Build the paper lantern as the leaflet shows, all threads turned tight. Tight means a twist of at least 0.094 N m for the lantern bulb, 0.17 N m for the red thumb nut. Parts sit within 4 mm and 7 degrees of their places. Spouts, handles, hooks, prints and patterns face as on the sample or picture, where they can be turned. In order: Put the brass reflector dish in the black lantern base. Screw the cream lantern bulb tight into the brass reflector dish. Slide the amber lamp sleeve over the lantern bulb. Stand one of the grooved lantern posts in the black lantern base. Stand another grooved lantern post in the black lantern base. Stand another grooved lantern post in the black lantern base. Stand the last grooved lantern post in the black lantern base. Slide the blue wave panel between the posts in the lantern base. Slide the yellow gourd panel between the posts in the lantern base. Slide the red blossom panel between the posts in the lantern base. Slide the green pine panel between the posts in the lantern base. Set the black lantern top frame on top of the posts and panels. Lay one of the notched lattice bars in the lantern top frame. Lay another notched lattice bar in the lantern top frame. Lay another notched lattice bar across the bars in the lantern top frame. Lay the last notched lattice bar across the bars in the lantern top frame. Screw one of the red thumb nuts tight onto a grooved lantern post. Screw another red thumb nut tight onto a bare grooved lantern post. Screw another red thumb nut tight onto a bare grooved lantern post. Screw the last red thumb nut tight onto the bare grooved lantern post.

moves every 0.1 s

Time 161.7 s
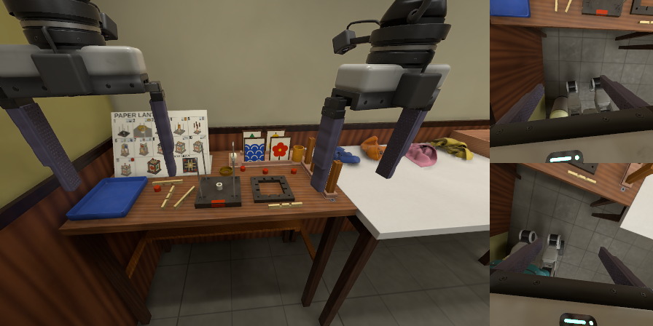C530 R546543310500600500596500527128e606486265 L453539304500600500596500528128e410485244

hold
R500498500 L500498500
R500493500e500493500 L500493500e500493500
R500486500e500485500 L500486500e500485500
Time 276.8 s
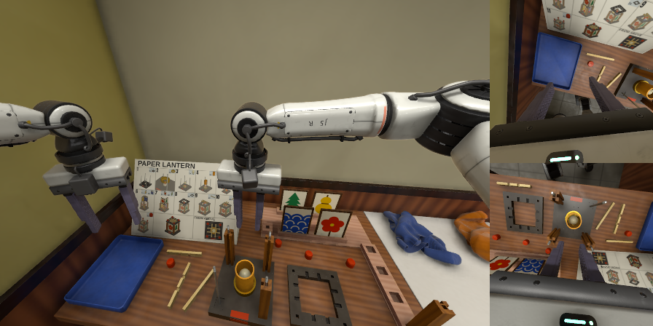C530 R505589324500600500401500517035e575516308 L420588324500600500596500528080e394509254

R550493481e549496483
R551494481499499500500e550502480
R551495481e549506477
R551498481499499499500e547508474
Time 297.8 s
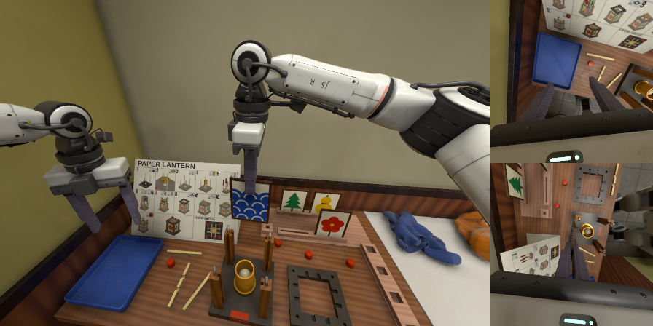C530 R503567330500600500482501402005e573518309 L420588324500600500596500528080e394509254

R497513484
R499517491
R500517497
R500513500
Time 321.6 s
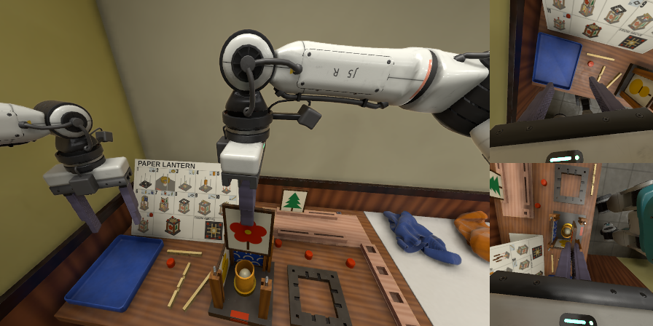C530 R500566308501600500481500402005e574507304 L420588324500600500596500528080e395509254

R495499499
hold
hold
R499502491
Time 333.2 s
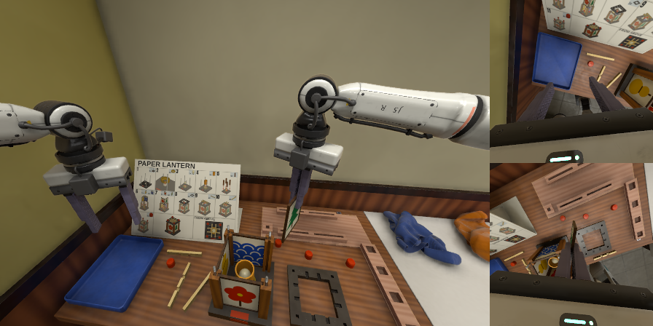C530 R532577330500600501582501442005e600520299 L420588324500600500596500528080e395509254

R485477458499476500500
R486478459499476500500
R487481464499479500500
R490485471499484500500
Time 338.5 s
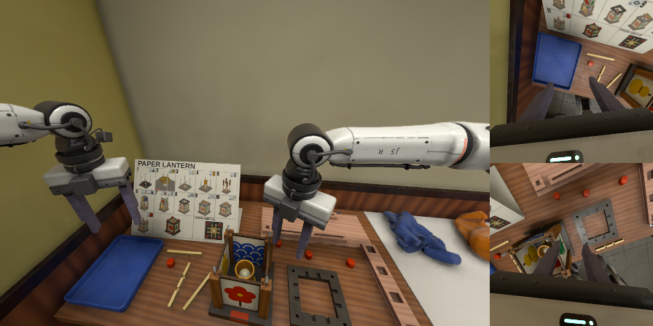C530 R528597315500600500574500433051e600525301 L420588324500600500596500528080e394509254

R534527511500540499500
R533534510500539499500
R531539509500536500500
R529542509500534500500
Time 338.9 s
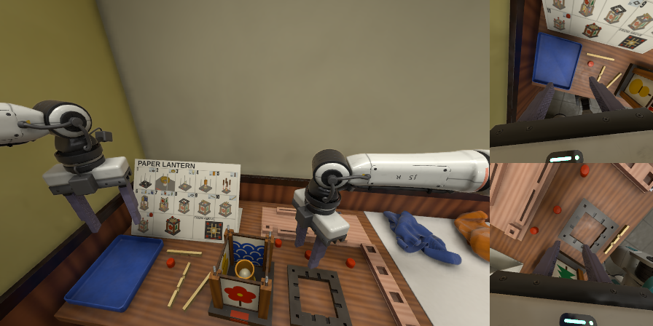C530 R542613319500600499524499403051e611532294 L420588324500600500596500528080e394509254

R527544509500533500500
R525543508501530500500
R517537505501520499500e505510496
R508529502500509500500e499506501
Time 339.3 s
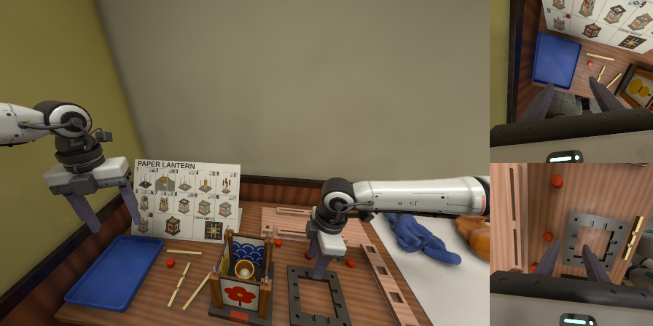C530 R551631322500600499487499401051e615539290 L420588324500600500596500528080e394509254

R502516501500503500500
R501505501
hold
hold
R500507500
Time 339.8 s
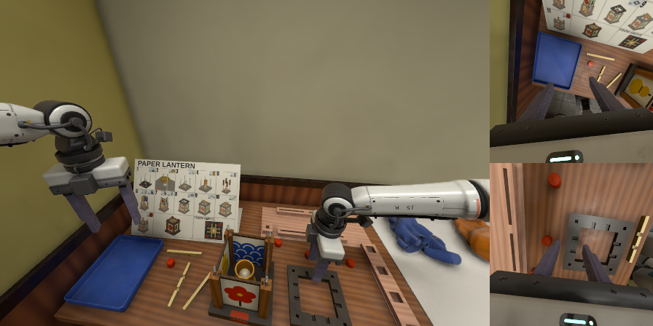C530 R552633322500600500485500401051e615540291 L420588324500600500596500528080e394509254

R500515500
R500518500
R500516500
R500510499
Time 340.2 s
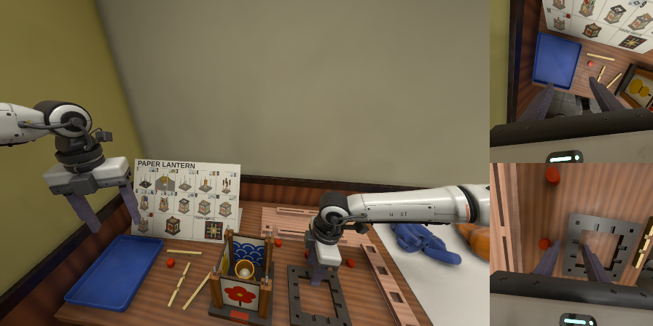C530 R552640322500600499485499401051e613542292 L420588324500600500596500528080e394509254

hold
hold
R500500500500500500460
R500500500500500500460
R500500500500500500460
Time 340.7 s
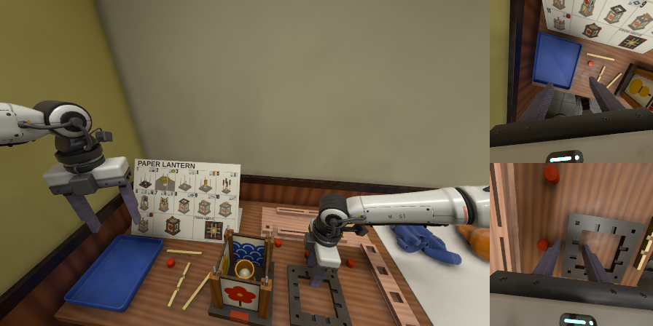C530 R552641322500600500486500401049e613543292 L420588324500600500596500528080e394509254

hold
R500500500500500500462
hold
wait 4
R500488500
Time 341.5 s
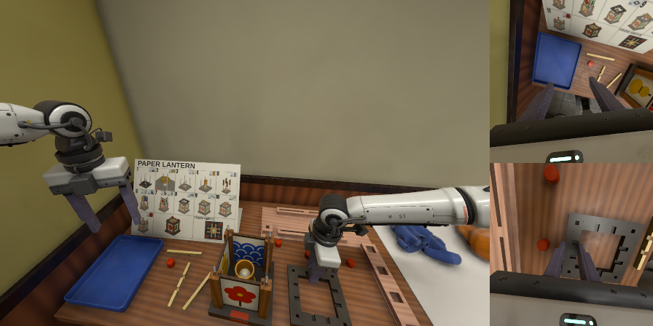C530 R552641322500600499486499401028e613543292 L420588324500600500596500528080e394509254

R500476500
R499470500
R500469500500500500500
R500469500
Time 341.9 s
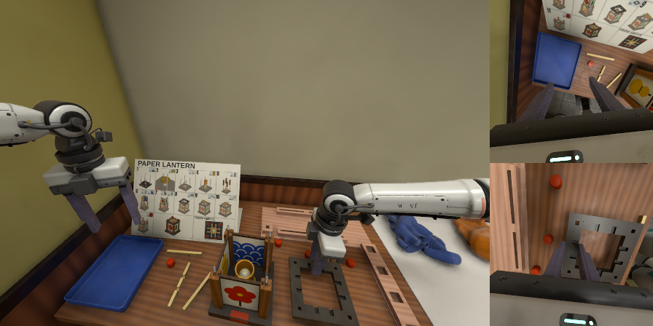C530 R552629322500600500486500401028e616539290 L420588324500600500596500528080e394509254

R500470500
R500470500e502489497
R499470500e502488497
R497470500
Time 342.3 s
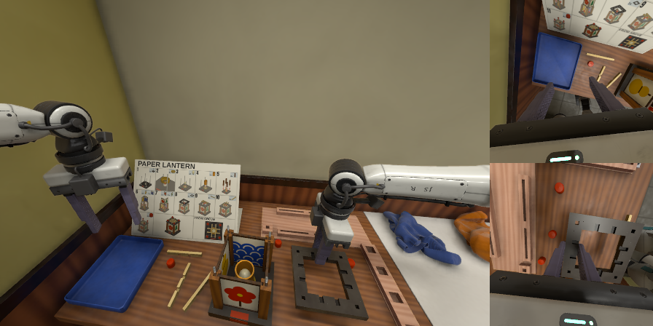C530 R551615322500600500486500401028e617535288 L420588324500600500596500528080e394509254

R495470500
R491469501
R485468502
R476466503500501500500
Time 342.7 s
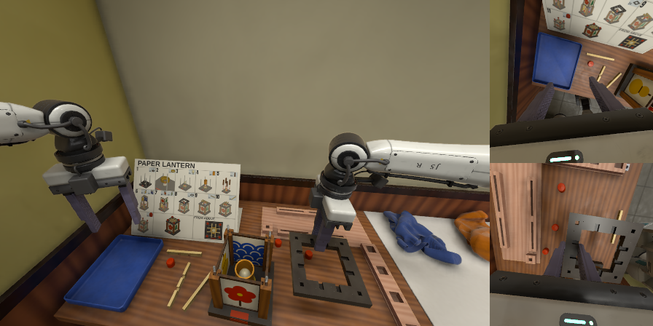C530 R547601323500600500485500401028e615530290 L420588324500600500596500528080e394509254

R467464503
R459469504500501500500e466478523
R454477504e461478523
R451489505500501500500
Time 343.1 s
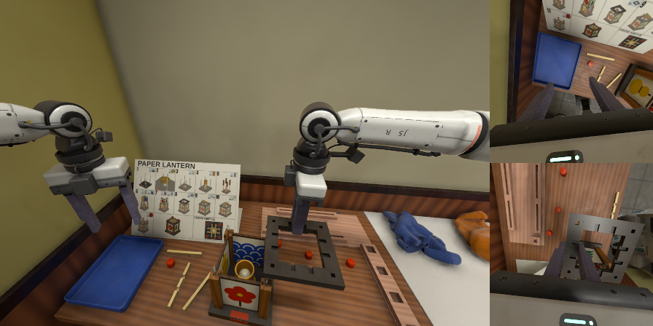C530 R530588324500600500484500401028e601522299 L420588324500600500596500528080e395509254

R451501505
R458507504500501501500
R468508503500501501500
R483505502
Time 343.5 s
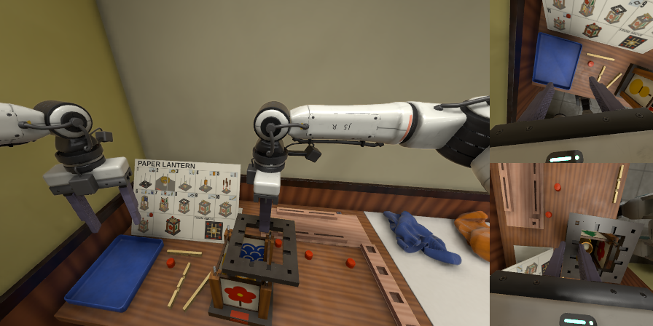C530 R511590326501600500482500402028e584520307 L420588324500600500596500528080e395509254

R495501501
R500500500
hold
hold
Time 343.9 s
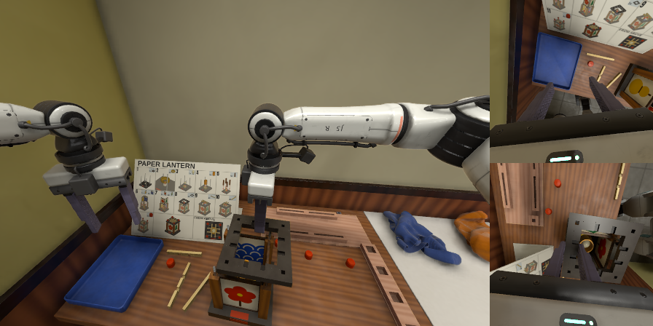C530 R510590326500600500482500402028e583520307 L420588324500600500596500528080e394509254

hold
R493501501
R486503503
R484505503
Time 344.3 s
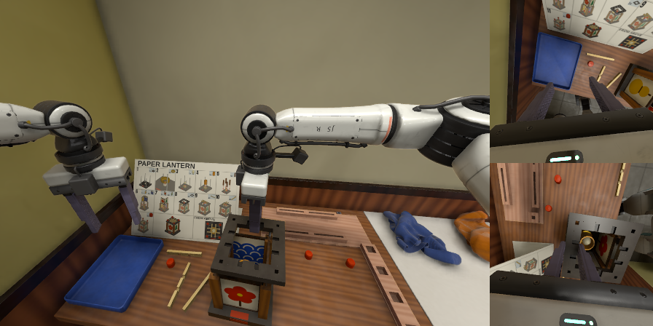C530 R506591327500600500482500402028e580521308 L420588324500600500596500528080e395509254

R485505503
R491505502
R496506501500500501500
R499508500
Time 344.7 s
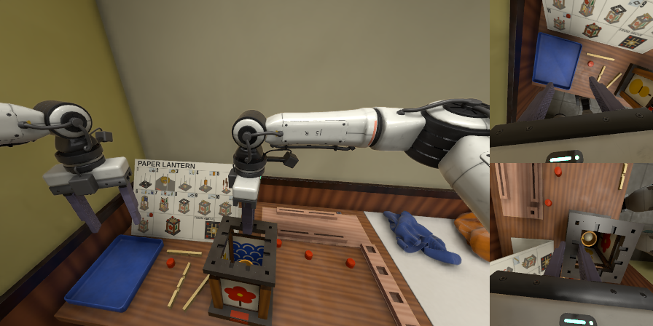C530 R502594328500600500482500402028e576522310 L420588324500600500596500528080e394509254

R500507500
R500504500499500500500
hold
hold
hold
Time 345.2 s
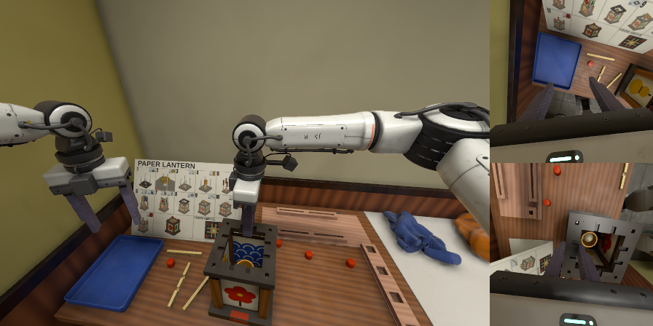C530 R503596327500600499482499402028e576523310 L420588324500600500596500528080e394509254

R500506500
R500513500
R500513500
R500508499
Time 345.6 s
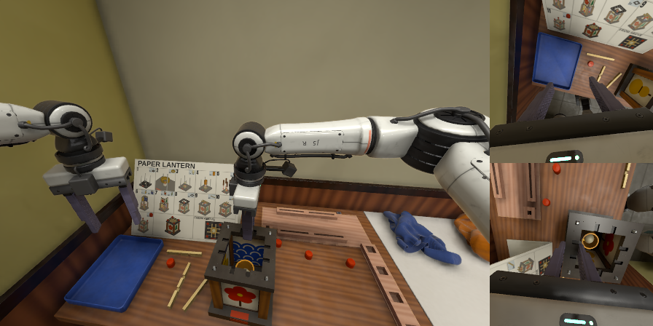C530 R503600328500600499482499402028e575525310 L420588324500600500596500528080e394509254

R500504499
hold
hold
R500501500500500500512
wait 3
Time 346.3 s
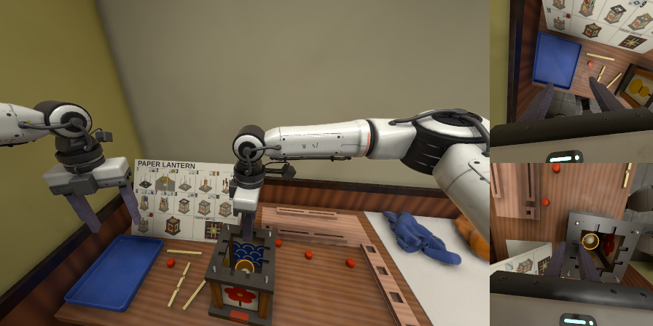C530 R503601327500600499482499402028e575525311 L420588324500600500596500528080e394509254

hold
hold
hold
hold
R500487500
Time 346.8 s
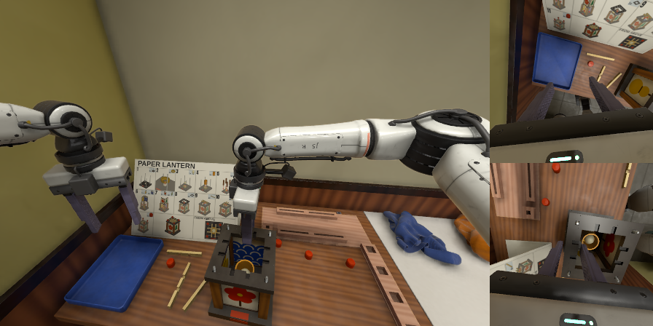C530 R503601327500600499482499402040e575526310 L420588324500600500596500528080e394509254

R502474499e503485496
R511470490
R523474480
R531485473
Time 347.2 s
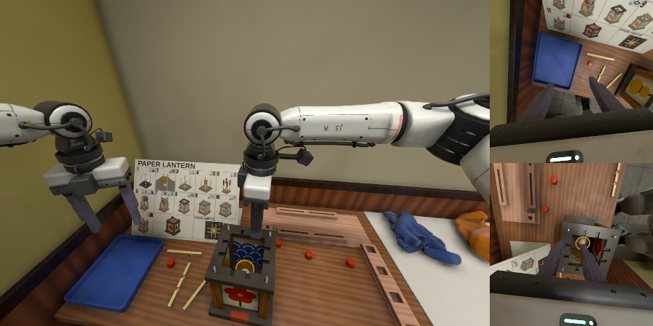C530 R510589322499600500482500402040e582520308 L420588324500600500596500528080e394509254

R535495468
R537499466
R536499467
R531500472
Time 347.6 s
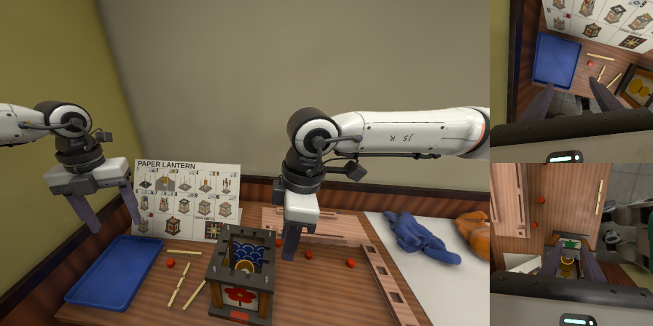C530 R525588307499600500482500402040e599520300 L420588324500600500596500528080e394509254

R523500479e522500485
R512500489
R504500496
hold
hold
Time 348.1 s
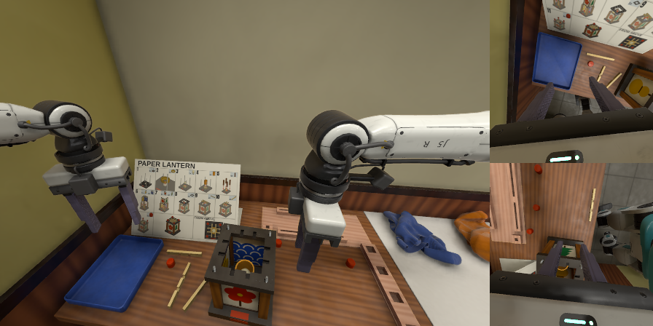C530 R530588303500600500482500402040e605520296 L420588324500600500596500528080e394509254

B500500499
B497500489
B492500472
L502499500 B487500456
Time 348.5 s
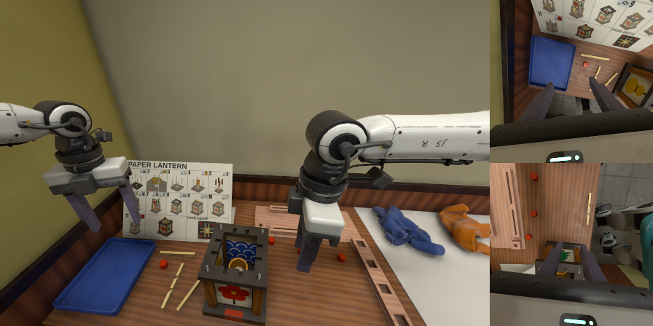C530 R530588303500600499482499402040e603520298 L420588324500600500596500528080e394509252

R502500499 B485501448
B487501451
B490501464
B495500483
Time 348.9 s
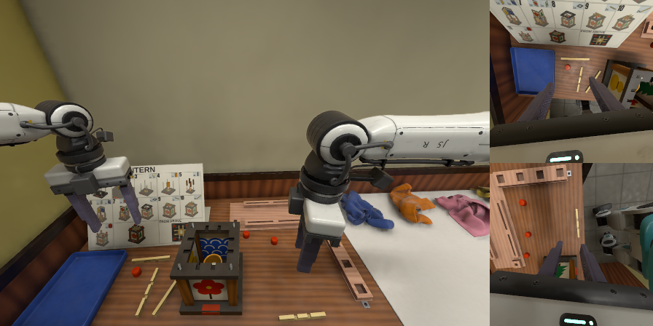C530 R530588303500600500482499402040e604521297 L420588324500600500596500528080e394509254

R498500501 L498501500
hold
hold
hold
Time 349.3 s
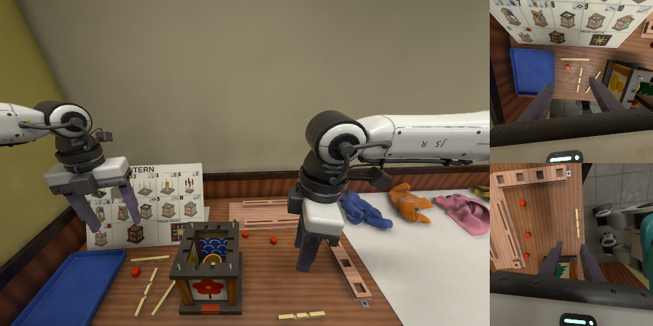C530 R530588303500600499482499402040e605520296 L420588324500600500596500528080e395509254

hold
hold
R500500500
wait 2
R502513498500498500484 L491500497500498500500
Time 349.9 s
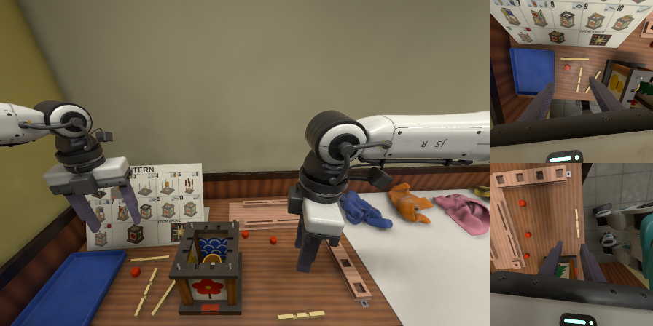C530 R530589303500600500483500402040e605520296 L420588324500600500596500528080e394509254

R504527496500496500500 L481500494500496500500
R505538494500494500500 L478500494500495500500
R506544493500492500500 L480500494500495500500
R507547493501492500500 L488500497
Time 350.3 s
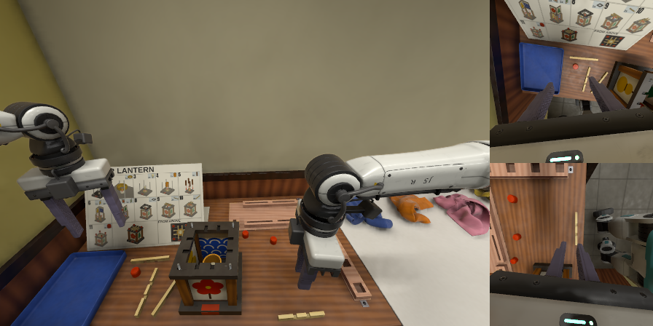C530 R533606300500600499493499400024e607528297 L411588321500600500594500535080e390510250

R506547493501492500500e502518502
R506547493500492501500e501516501 L500500500
R507546492500492501500
R506539493500494500500
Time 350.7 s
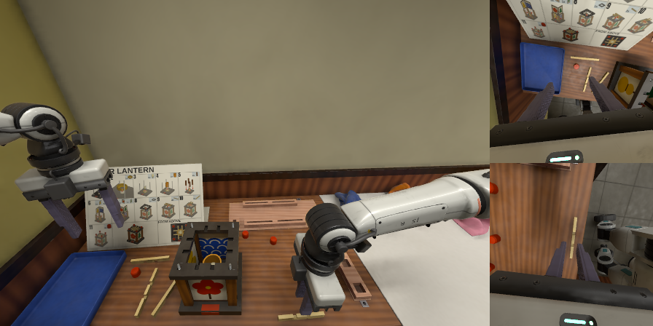C530 R535627297500600499505499400024e607536297 L411588321500600500594500535080e390510249

R504529495500495500500
R502515498
R501504500
hold
